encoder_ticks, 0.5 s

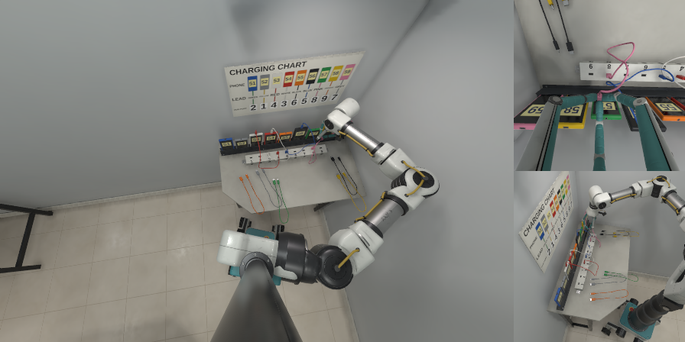R joints 93 46 -100 96 86 -73 -30, 667 -236 143, 17 6 -98, 14 99 9, 5, tips 0 -10 199, 7 6 199, -7 4 199. Torso joints 428. Base. Camera 39 2 1078, 35 8 -93, 20 -98 -1
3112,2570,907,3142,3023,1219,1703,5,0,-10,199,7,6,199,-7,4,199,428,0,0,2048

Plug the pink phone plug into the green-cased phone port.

3101,2519,913,3097,3023,1215,1722,0,0,-2,197,-2,-1,196,0,0,196,428,0,0,2048
